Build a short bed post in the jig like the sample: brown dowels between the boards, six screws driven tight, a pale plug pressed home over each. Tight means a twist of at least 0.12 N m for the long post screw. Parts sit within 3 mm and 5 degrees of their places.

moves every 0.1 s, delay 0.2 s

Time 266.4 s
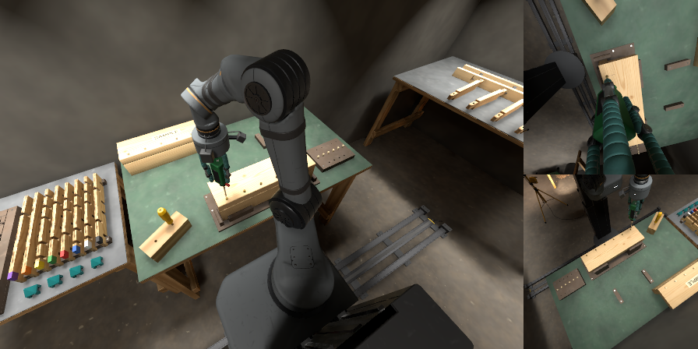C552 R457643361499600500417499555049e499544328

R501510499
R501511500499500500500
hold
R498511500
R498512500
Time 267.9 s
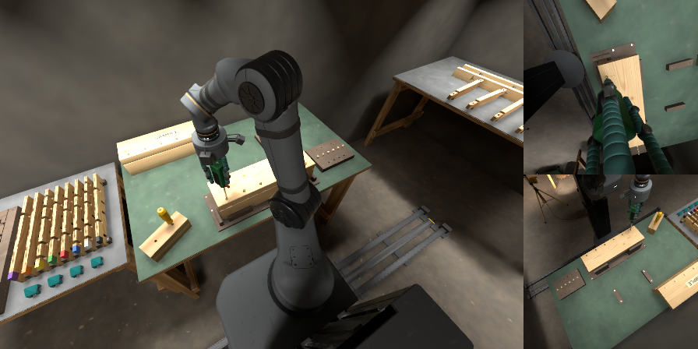C552 R456646361500600500417500555049e496545330

R500510502
R500510499
R499510499
hold
R501509502
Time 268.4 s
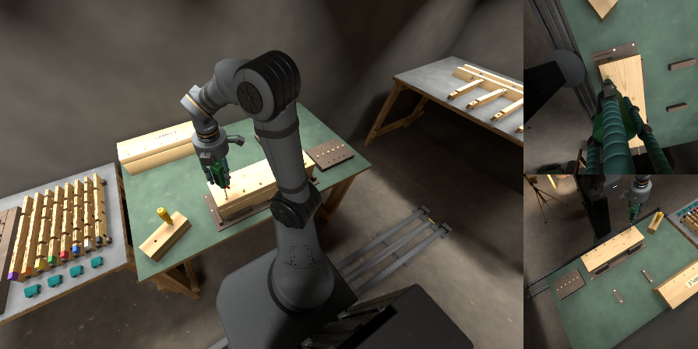C552 R456647361501600499417501555049e495545330

R501509500
R498509499
R499510499
hold
R500508501
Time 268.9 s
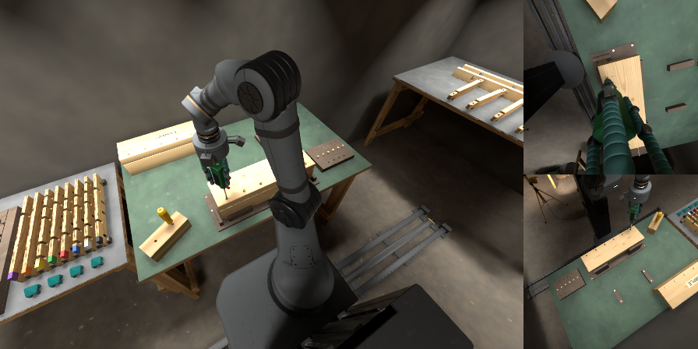C552 R456648361500600500417500555049e496545330

R500509501
hold
R499509501
R499509501
R499509501
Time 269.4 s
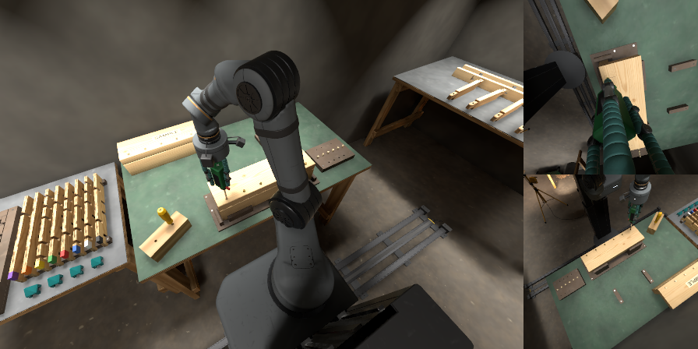C552 R456649361500600500417500555049e496545331

R500509500
R500509500
R500509501
R499509501
R499509501
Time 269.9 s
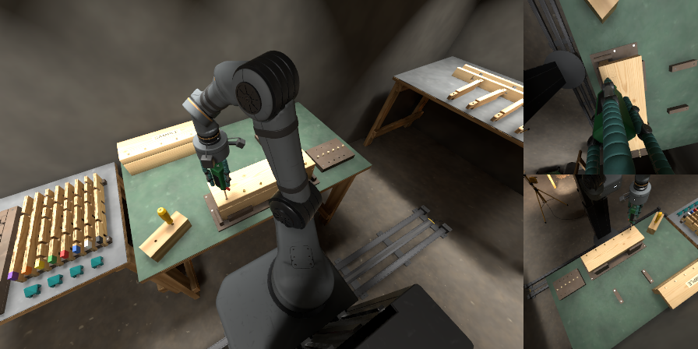C552 R456649361500600500417500555049e495545331

hold
R500508500
R500508500
R500508501
hold
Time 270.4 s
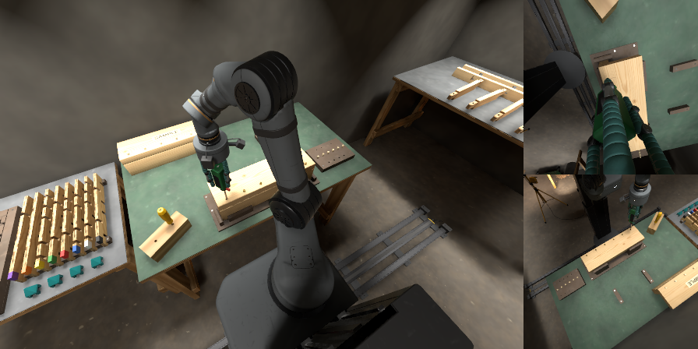C552 R456650361500600500417500555049e495545331

R500508501
hold
hold
hold
hold
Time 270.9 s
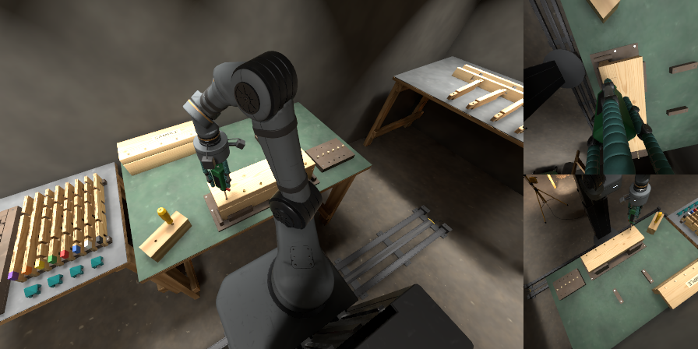C552 R456651361500600500415500553049e495545331

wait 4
R499506500500500500500
R499504500500498500500
R500502500500497500500
R500499500500497501500
R500489500500498501500
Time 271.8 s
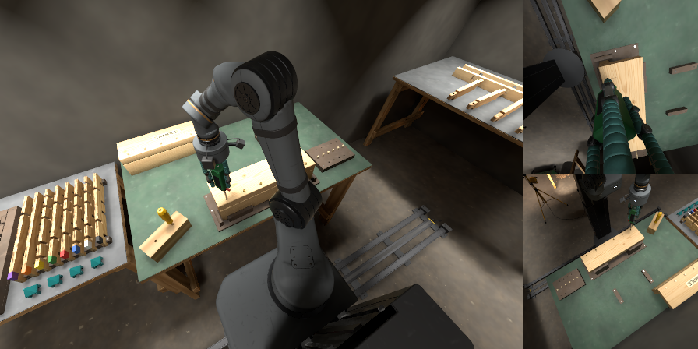C552 R456651361500600500414500552049e495545331

R502478501
R512475506500501500500
R524480513500503500500
R534487519500504500500
R537495521499504500500
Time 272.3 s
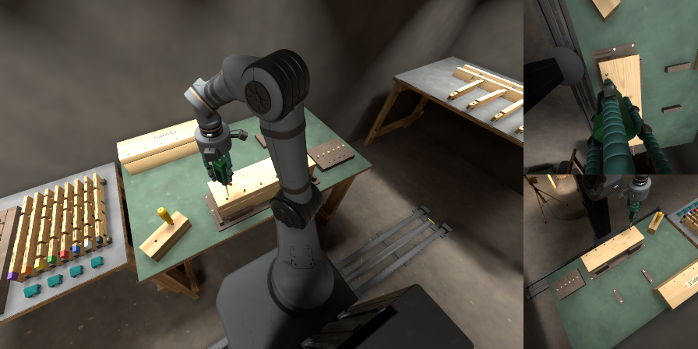C552 R460642363499600500414500551049e500544329

R528503515
R515509508500501499500
R506507502501501499500
R501502500
hold
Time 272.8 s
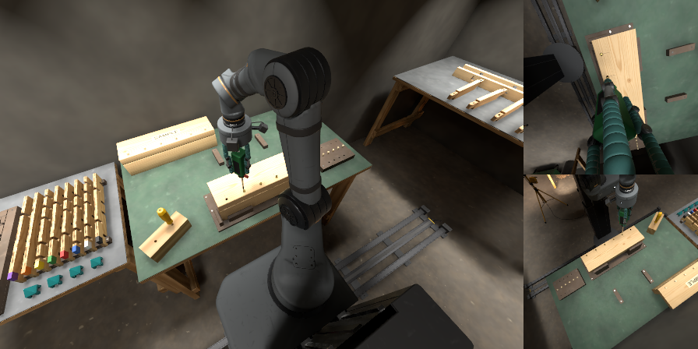C552 R474643370499600499416500555049e508544330

hold
R500501501
R499503501
R500507500
R500511499
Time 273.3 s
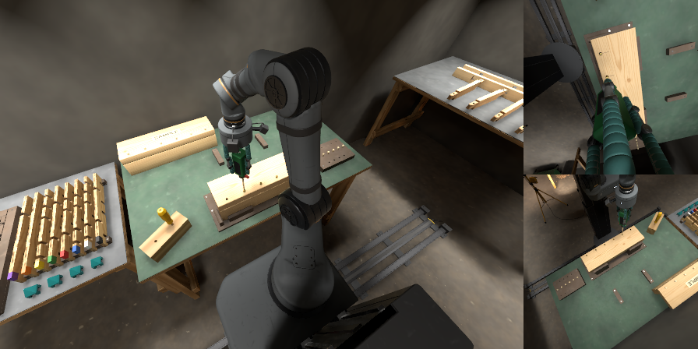C552 R474644371499600500416500555049e508544330

R500508500
hold
R499509501
R499509501
R500510500
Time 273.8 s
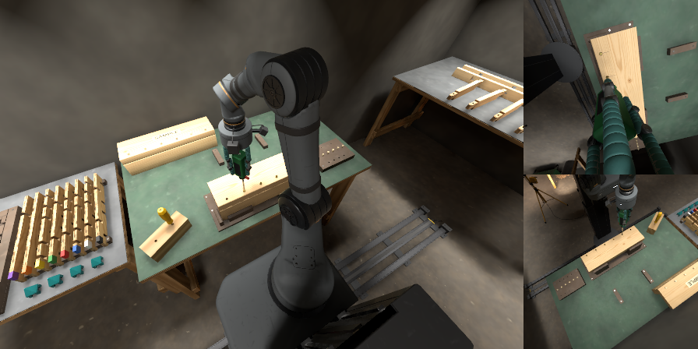C552 R474645371500600500416500555049e507544332

hold
R500510501
hold
R500510501
hold
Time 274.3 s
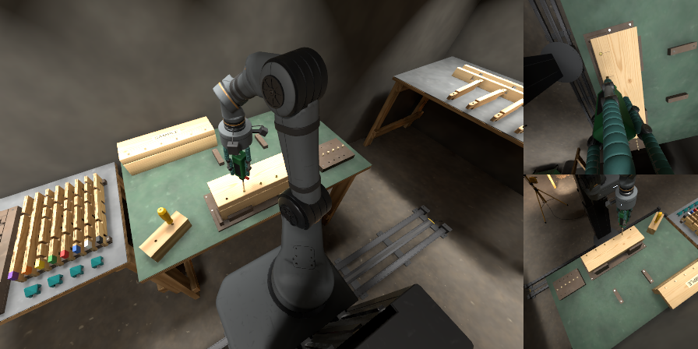C552 R474646371500600500416500555049e507544332

R500509500
R499509500
R499509501
R499509501
hold
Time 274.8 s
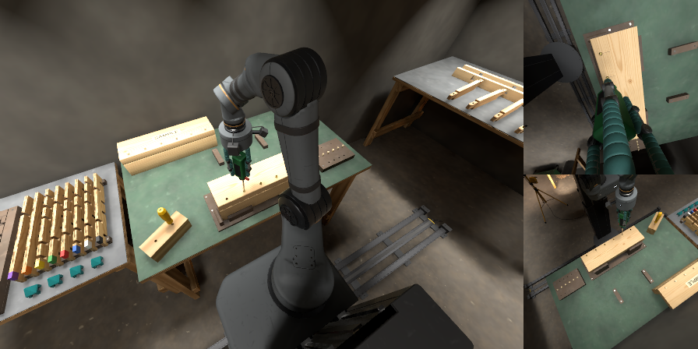C552 R474647371500600500416500555049e507544332

R500509500
hold
R500508500
R499508501
R499508501
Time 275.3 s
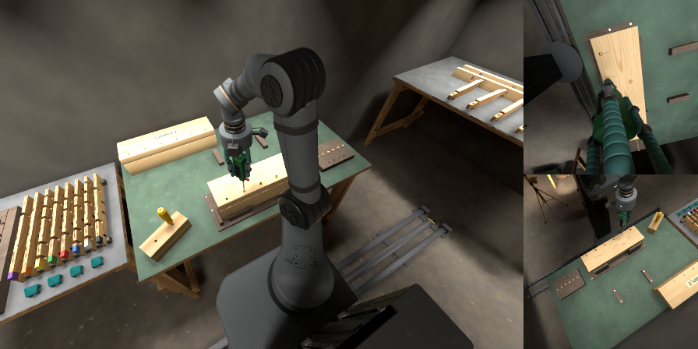C552 R474648371500600500416500555049e506544333

hold
R500507500
R500507500
R500507500
hold
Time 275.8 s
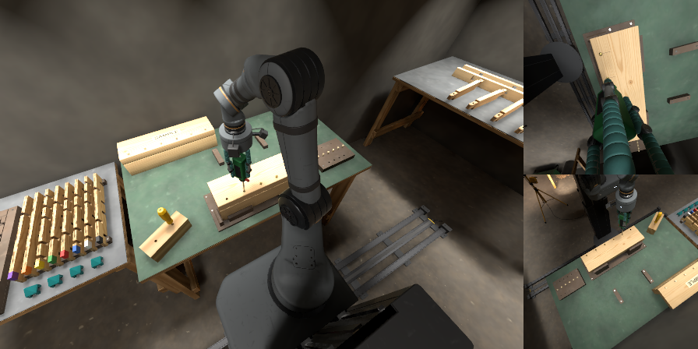C552 R474649371500600500416500555049e506545333

R499507501
hold
R500506500
R500506500
R500506500
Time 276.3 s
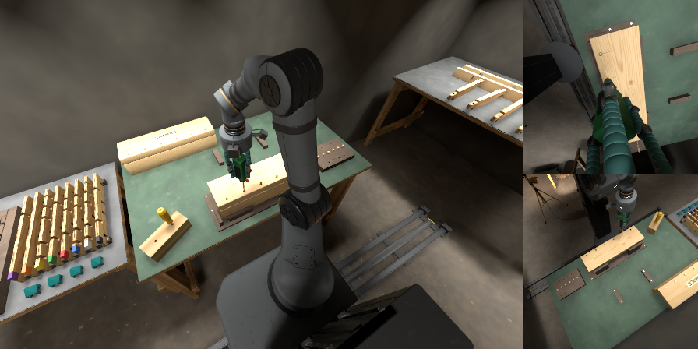C552 R474650371500600499416500555049e506545333

R499506500
R499506500
R500506500
R500506500
R500506500
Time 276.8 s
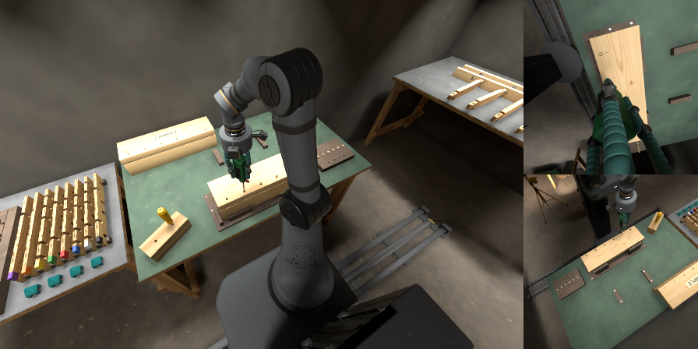C552 R474650371500600500416500555049e505545333

R500506501
hold
R500507500
hold
R500508500
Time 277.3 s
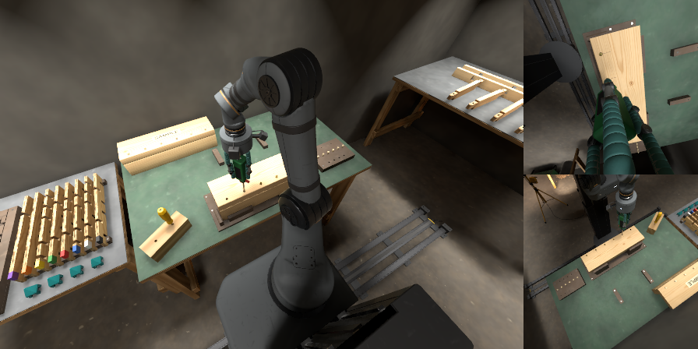C552 R474651371500600500416500554049e505545334

hold
hold
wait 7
R500506501500500500500
R500504501500498500500
R500503501500497500500
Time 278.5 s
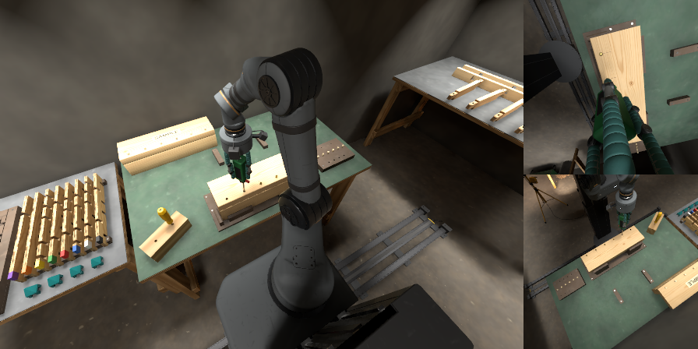C552 R474651371500600500415500553049e505545334

R500500500500497500500
R500489500
R502478501
R512475507500501501500
R525480513500502501500
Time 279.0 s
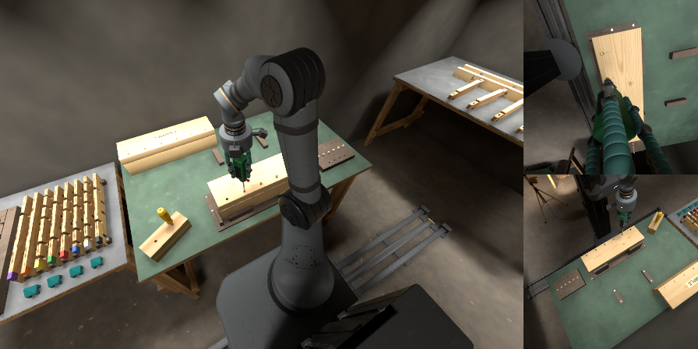C552 R474648370500600500413500550049e507544332

R535488519499503501500
R537495521499504500500e521502507
R528503515500503500500e515502508
R516509508
R505507503
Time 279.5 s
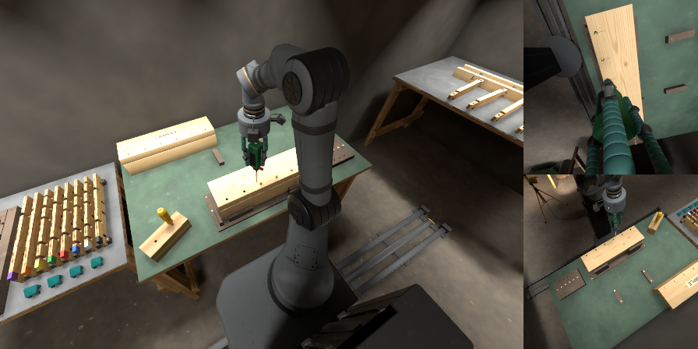C552 R489641379499600499416499554049e516544332

hold
hold
hold
R501499499500501500500
hold
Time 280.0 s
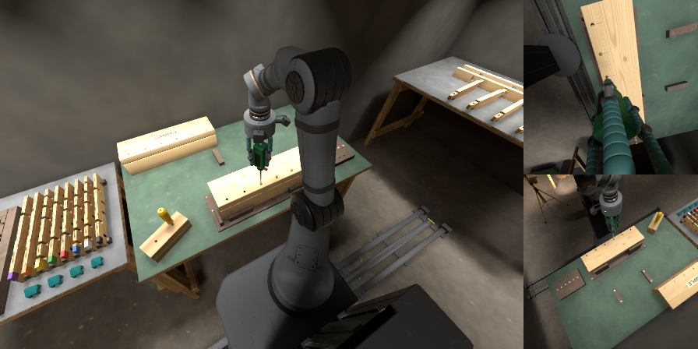C552 R492643380499600500416499554049e518544334

R500500500
R501501500
R501505500
R500510500
R500510500
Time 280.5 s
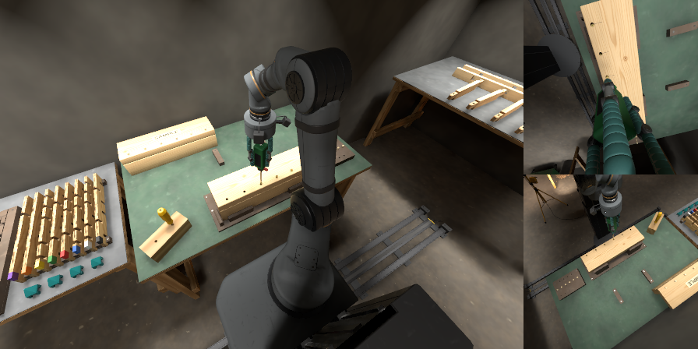C552 R492644380499600500417499555049e518544334

R500509500
R500510500
hold
R500510500
R500510500
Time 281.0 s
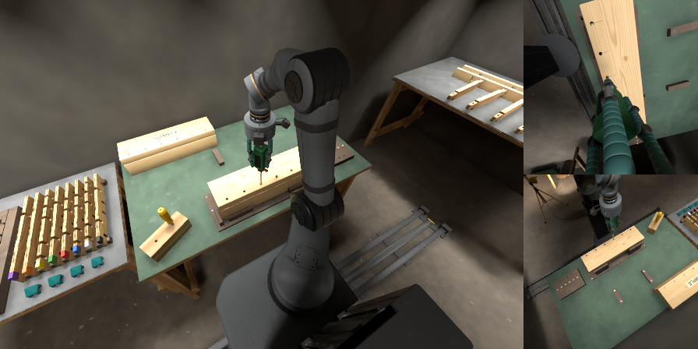C552 R492645381499600500417499555049e517545335

R500510500
R500510500
R500510500
R500510500
R500510500
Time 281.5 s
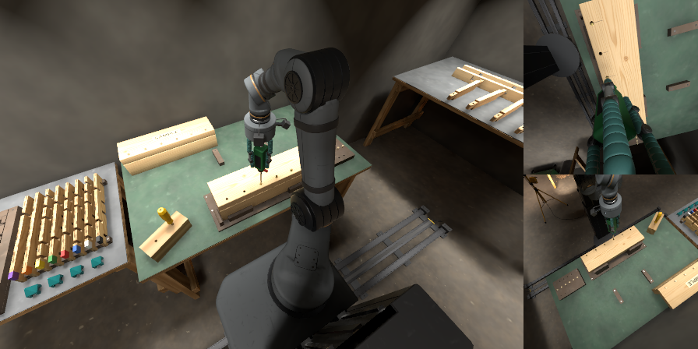C552 R492646381499600500417499555049e517545335

R500510500
hold
R500510500
hold
R500509500
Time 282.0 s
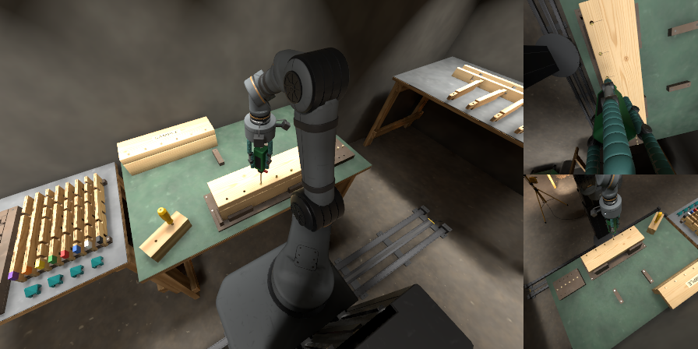C552 R492647381499600500417499555049e517545335

R500509500
R500509500
hold
R500508500
R500508500
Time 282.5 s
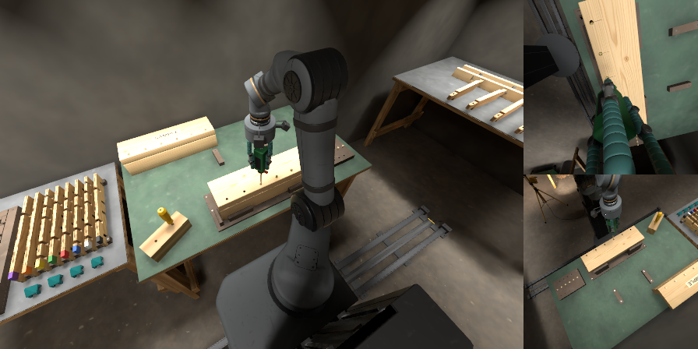C552 R492648381499600500417499555049e517545336

R500508500
R500508500
hold
R500507500
R500507500
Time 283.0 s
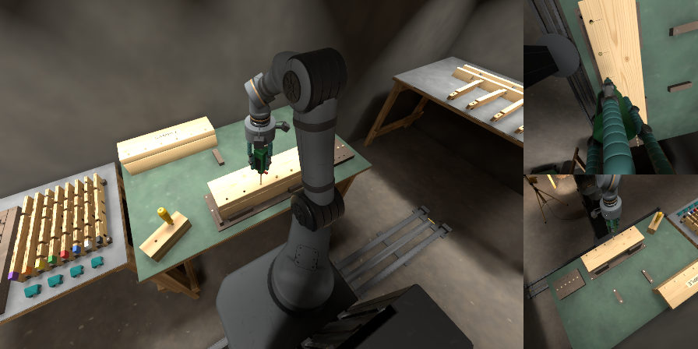C552 R492649381499600500417499555049e516545336

R500507500
R500507500
hold
R499507500
hold
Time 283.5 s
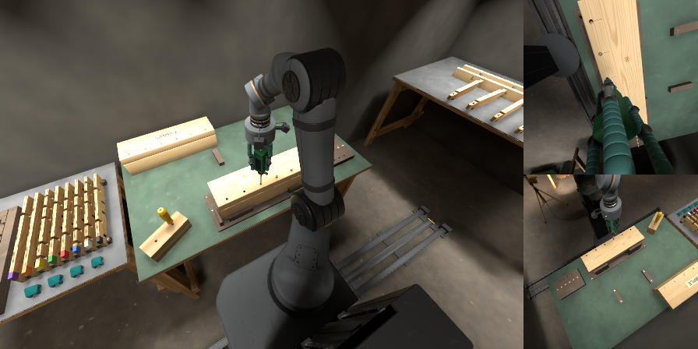C552 R492650381499600500417499555049e516546337

R500506500
R500506500
R500506500
R500507500
hold
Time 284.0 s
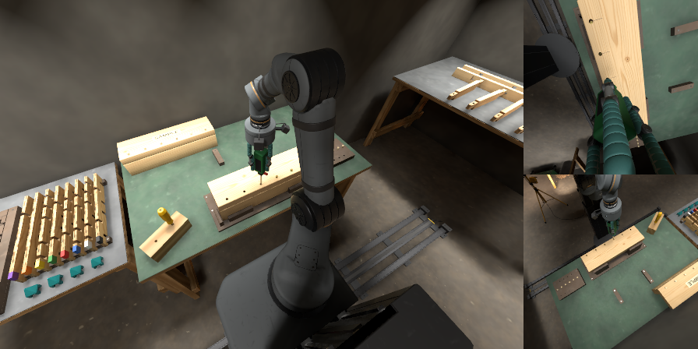C552 R492651381499600500417499555049e516546337

R500507500
hold
R500508500
hold
R500509500
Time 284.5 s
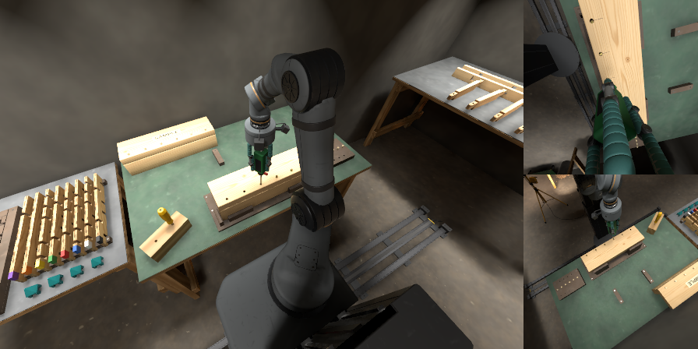C552 R492651381499600500416499554049e516546337

hold
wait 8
R499507500499500500500
R499505500499498500500
R500503500499497501500
R500500499500496501500
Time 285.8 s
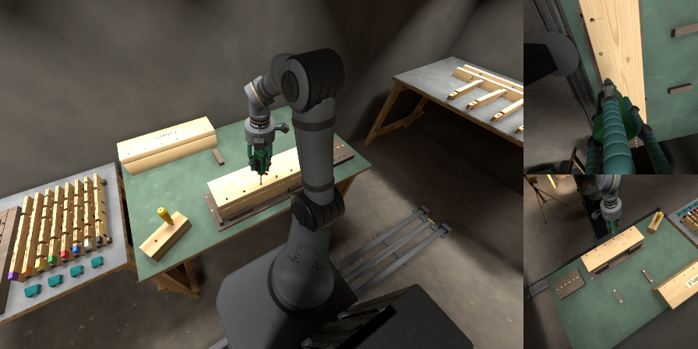C552 R492651381499600500415499553049e516546337

R500491499
R501480500500500500500
R511476507500505500500
R524480513500509500500
R534487519500511500500
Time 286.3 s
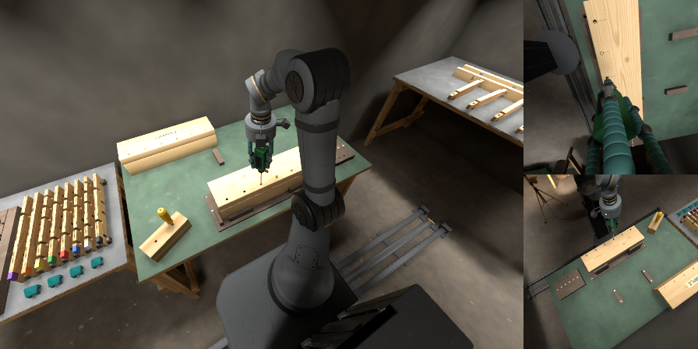C552 R493646380499600500414499551049e518545334

R537493521500511499500
R528502515500509499500
R515509508500505499500
R506507503
R501502500501501500500
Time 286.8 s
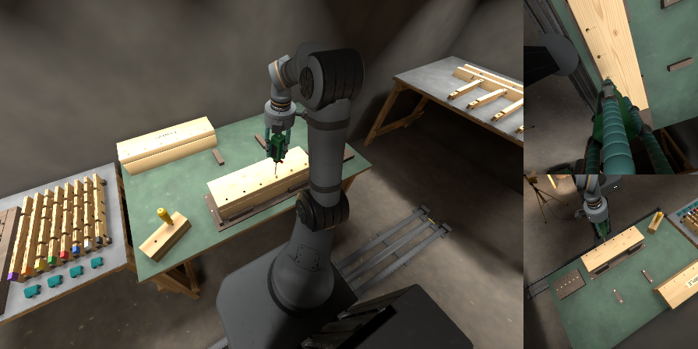C552 R509642389499600500424499565049e524546337

hold
hold
R500500500
R500502501
R501507500
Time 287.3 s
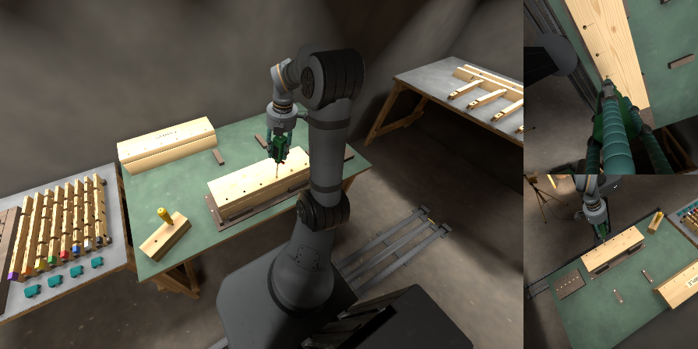C552 R510644390499600500425499567049e525546338

R501511499
R500509500
R499509500
R499510501
hold
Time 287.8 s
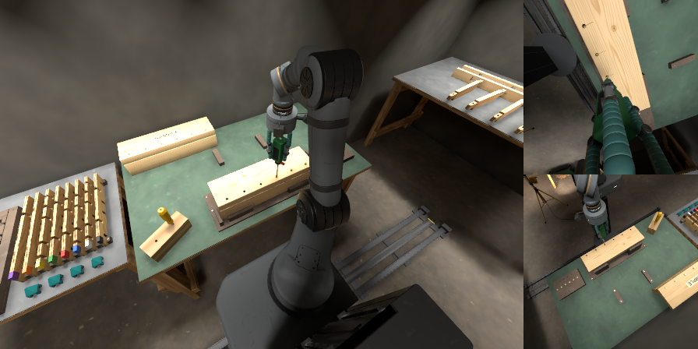C551 R510645391499600501425499566049e524546340

R500510501
R500511500
hold
R500511501
hold
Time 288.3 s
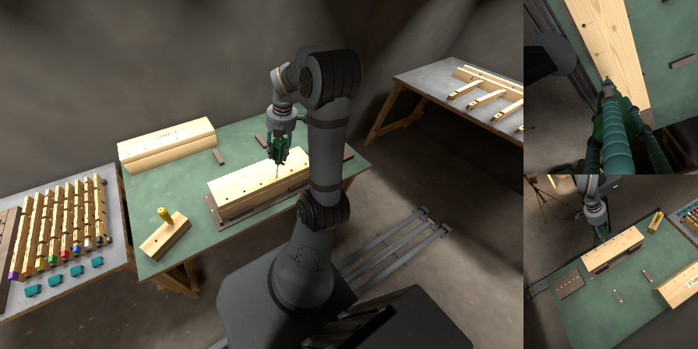C551 R510646391499600501425499566049e524546340

R500510501
R500510500
R500510500
R499510500499500500500
R499510501
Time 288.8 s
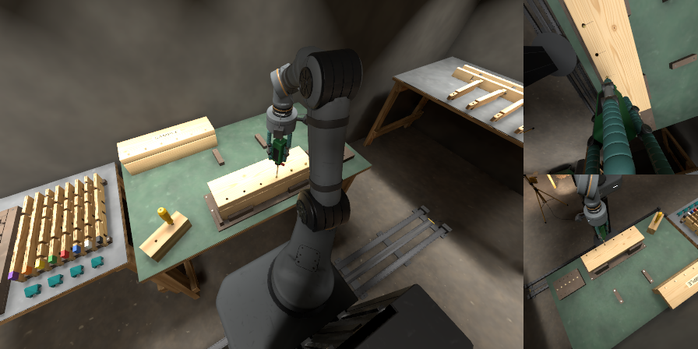C552 R510647390499600501425499566049e524546340

hold
R500509500
R500509500
R500509500
hold
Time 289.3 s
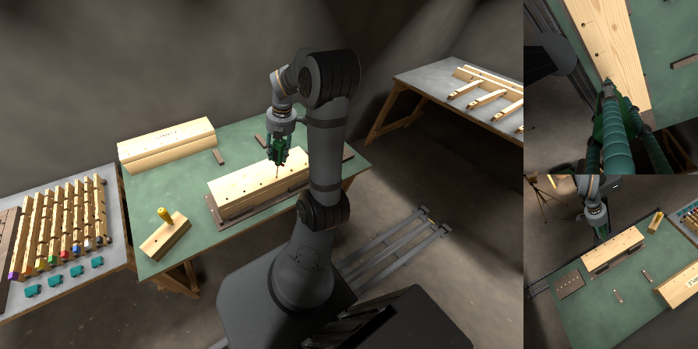C552 R510648390500600500425499566049e524547340

R500509500
hold
R500508500
R500508500
R500508500
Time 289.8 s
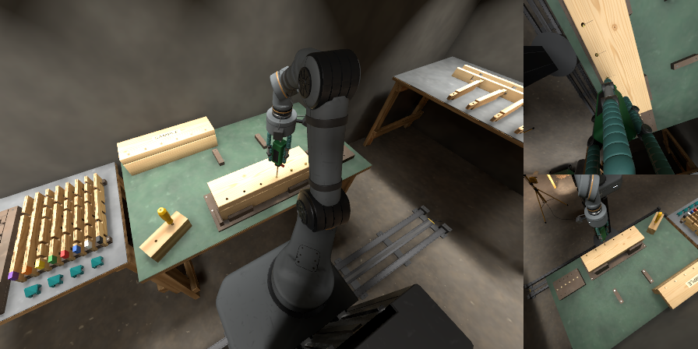C552 R510649390499600500425499566049e524547341

hold
R500507500
R499507500
R500507500
R500507500
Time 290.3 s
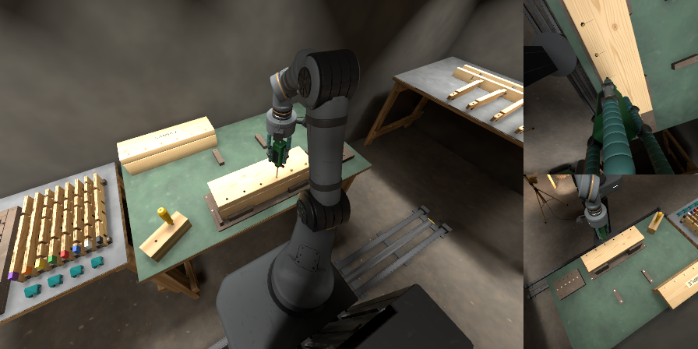C552 R510650390499600500425499566049e524547341

R500507500
hold
R500507500
hold
R500507500
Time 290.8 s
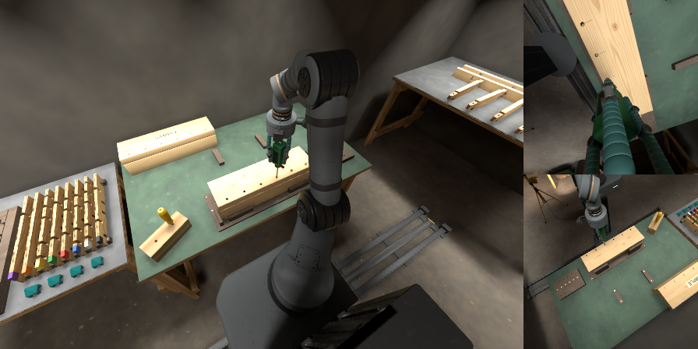C552 R510651390499600500425499566049e524547341

hold
R500507500
hold
R500508500
hold
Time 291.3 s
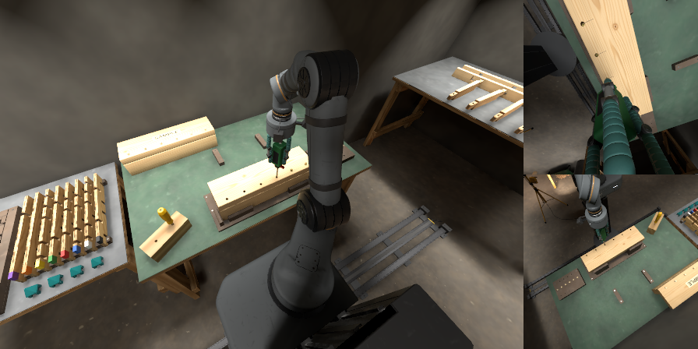C552 R510651391499600500425499566049e524547342

R500509500
hold
hold
hold
hold
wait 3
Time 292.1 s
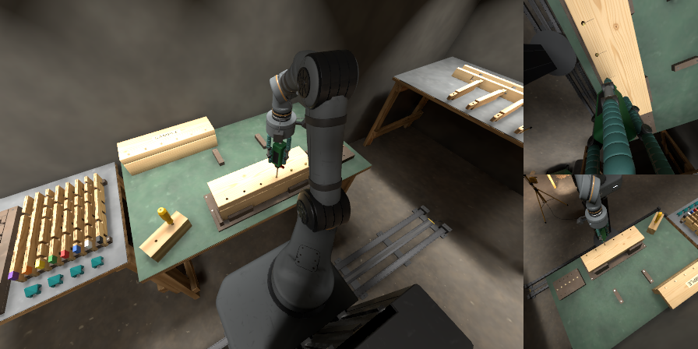C552 R510651391500600501424499565049e524548342

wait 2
R500507500499500501500
R500505500499498501500
R499504500499497500500
R499501499500497500500
R499492499
R502481501
R512476507499504501500
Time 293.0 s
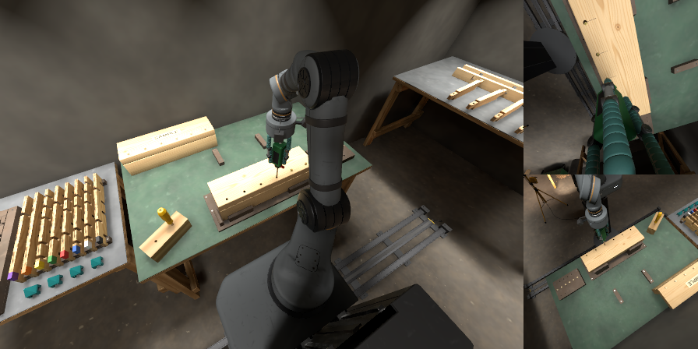C552 R510651390500600501422499562049e524547341

R524479513500508500500
R534487519500511499500
R537494520500511499500
R527503515500508500500
R516508509501505500500
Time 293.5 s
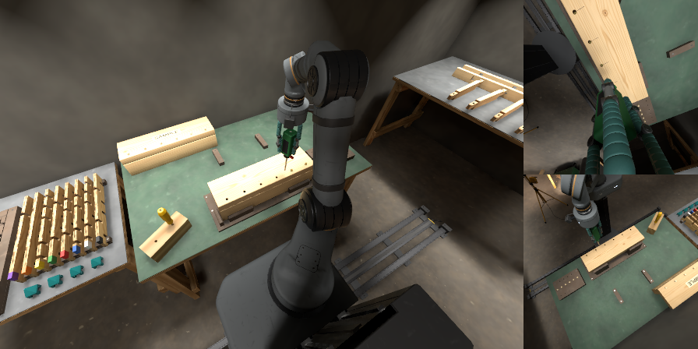C552 R521641396499600500430500571049e528547341

R506506504501503499500
hold
hold
hold
R500500499
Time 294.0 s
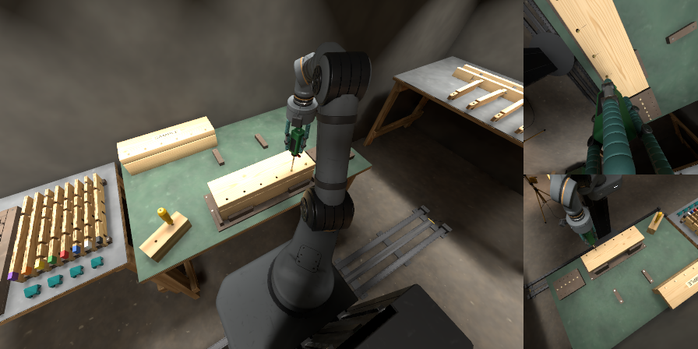C552 R528644400500600500435500576049e532549345

R500502499
R500507500
R500511500
R500509499
hold
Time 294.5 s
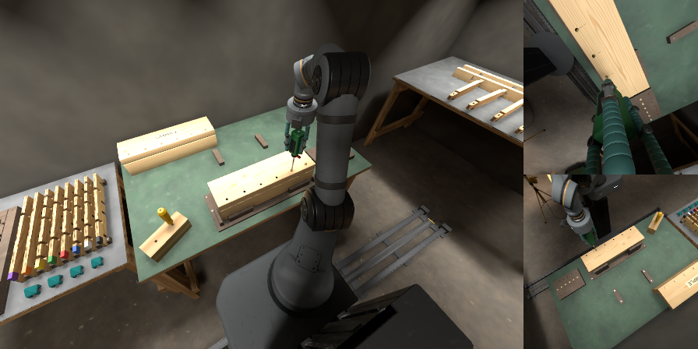C552 R528645400500600500435500576049e532549345

R500510501
R500510501
R500510500
R500511500
hold
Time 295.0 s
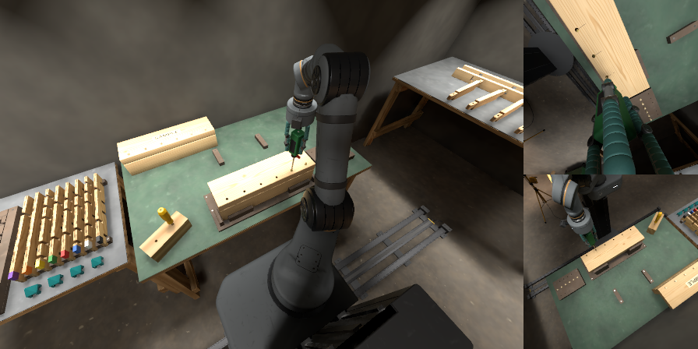C552 R528646400500600501435500576049e531550346

hold
R499511500
hold
R500510500
R500510500
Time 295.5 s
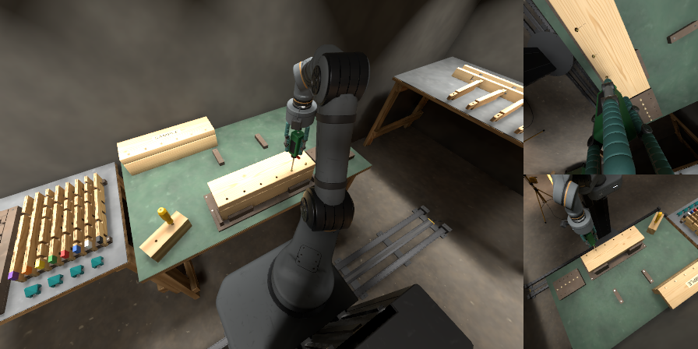C552 R528646400500600501435500576049e531550346

R500510500
hold
R500509500
R500509500
R500509500
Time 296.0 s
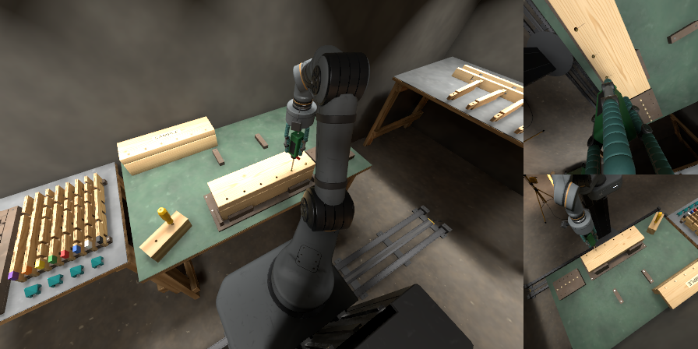C552 R528647400500600501435499576049e531550347

R500509500
hold
R500508500
R499508500
R499508500
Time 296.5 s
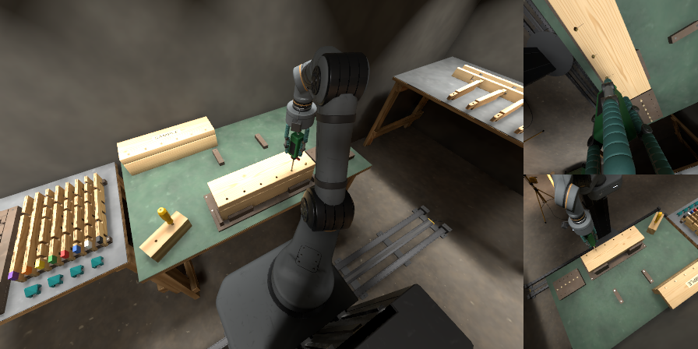C552 R528648400500600501435499576049e531550347

R500508500
R500508500
hold
R500507500
R500507500
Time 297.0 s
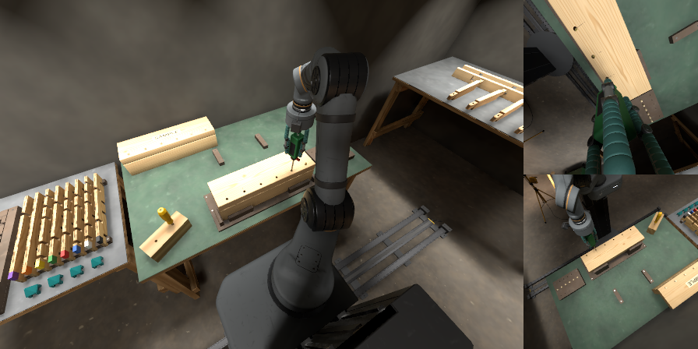C552 R528649400500600501435500576049e531550347

R500507500
R499507500
R499507500
R499507500
R500507500
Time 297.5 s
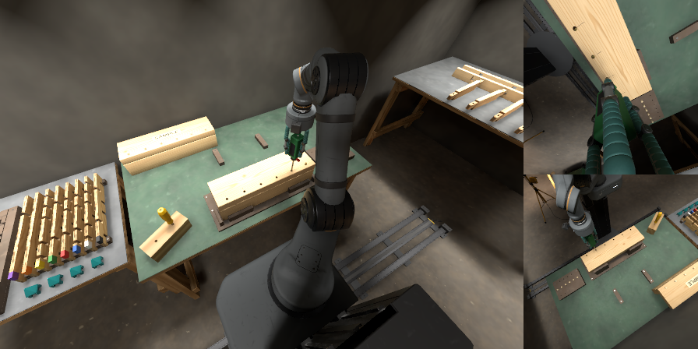C552 R528650400500600501435500576049e531551348

R500507500
hold
R500507500
hold
R500507500
